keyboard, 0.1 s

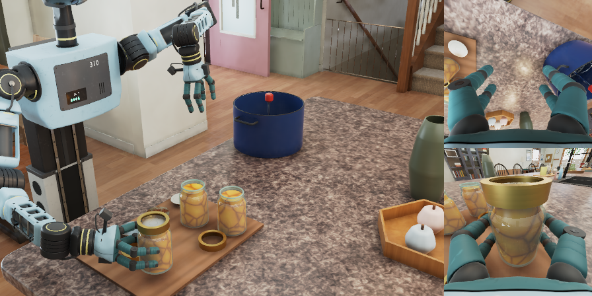R -177 710 982, 98 16 10, 10 0 -99, 71, tips 18 -44 131, 19 42 132, -19 43 132, -19 -44 131. L -75 553 1528, 19 98 3, 38 -10 92, 77, tips 19 47 131, 19 -47 131, -19 -47 131, -19 47 131. Base. Camera 808, -1 42 91, 100 2 0

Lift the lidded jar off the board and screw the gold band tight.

R> a3 r1 w24 q3 j1 x15 L> a15 f1 s17 e3 j1
